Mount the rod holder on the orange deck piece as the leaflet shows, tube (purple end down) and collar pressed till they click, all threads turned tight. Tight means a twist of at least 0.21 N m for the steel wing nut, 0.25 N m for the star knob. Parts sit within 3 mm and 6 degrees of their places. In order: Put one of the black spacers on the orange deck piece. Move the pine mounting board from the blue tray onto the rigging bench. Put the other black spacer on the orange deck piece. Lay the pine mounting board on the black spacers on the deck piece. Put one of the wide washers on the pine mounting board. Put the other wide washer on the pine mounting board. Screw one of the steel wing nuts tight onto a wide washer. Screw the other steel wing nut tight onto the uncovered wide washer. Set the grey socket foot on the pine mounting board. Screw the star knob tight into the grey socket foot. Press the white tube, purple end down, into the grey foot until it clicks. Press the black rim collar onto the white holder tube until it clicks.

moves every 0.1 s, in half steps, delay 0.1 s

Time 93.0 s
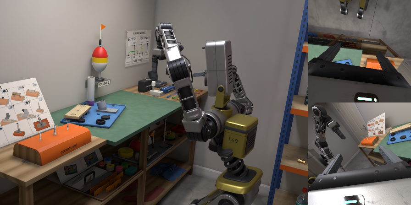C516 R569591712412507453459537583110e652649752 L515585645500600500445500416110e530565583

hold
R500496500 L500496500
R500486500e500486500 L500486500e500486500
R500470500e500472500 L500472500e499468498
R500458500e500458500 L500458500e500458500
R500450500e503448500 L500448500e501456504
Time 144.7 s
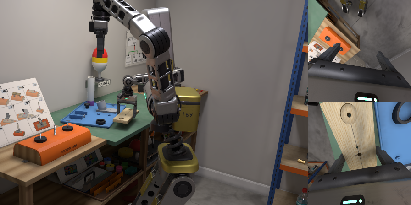C516 R467667727500600499403501523089e538601735 L453554568500600500511500401110e504534530

R429466432498502501500
R434466430498504501500
R437468428
R440468425500504500500
R444468421500506500500
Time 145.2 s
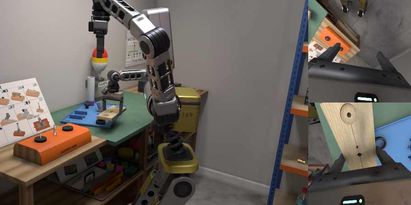C516 R447657706500600499403500525089e507602742 L453554568500600500511500401110e504534531

R449468417498504501500
R453468413498504501500
R455470412498506501500
R459474411500508500500e402488464
R463476410500508500500e404484457
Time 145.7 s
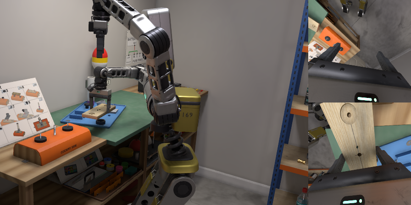C516 R434649685500600498405500530089e484602738 L453554568500600500511500401110e504534531

R465476408500506500500e410486452
R466480407500506500500e413488443
R467482404500508500500e417482432
R468486403500508500500 Le502502506
R469488404500508500500
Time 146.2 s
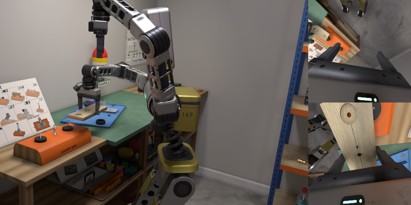C516 R424644659500600499407501537089e458597723 L453554568500600500511500401110e504534531

R468490406498510501500
R469496413498508501500
R470498423500506500500
R473502442500506500500
R479504460500506500500
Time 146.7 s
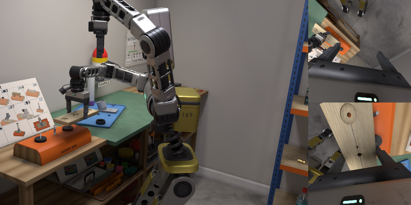C516 R415642634501600500410501544089e442594701 L453554568500600500511500401110e504534531

R487502482
hold
hold
hold
hold
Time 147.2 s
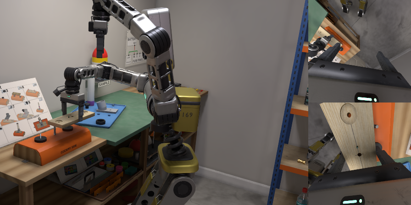C516 R412642629501600500412501547089e439594696 L453554568500600500511500401110e504534531

R476502494
R451504490501500502500
R436508484
R432508486
R441506488
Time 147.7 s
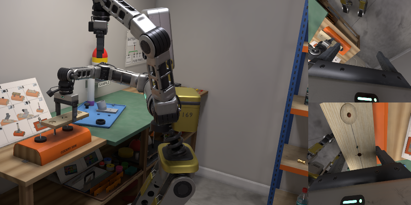C516 R403643627500600500412500547089e437595690 L453554568500600500511500401110e504534531

R455506491
R473512494
R486516496
R494510500498500501500
hold
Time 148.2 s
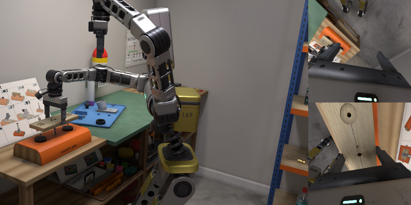C516 R392647625500600500411500547089e435597683 L453554568500600500511500401110e504534531

hold
hold
R500500500
R500504500
R500508500
R500510500
